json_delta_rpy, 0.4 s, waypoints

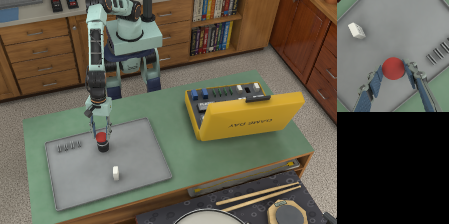R 630 -296 1008, 18 -9 -98, -45 -90 0, 49. Base. Camera 1693 -384 2294, -63 24 -74, 33 94 2

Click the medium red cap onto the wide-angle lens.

{"arm": {"position": {"x": -16.1, "y": 2.0, "z": -11.8}, "rotation": {"roll": 0.4, "pitch": 0.8, "yaw": -2.9}, "grip": 0.30}, "base": {"forward": 0.0, "left": 0.4, "turn_left": 0.0}}
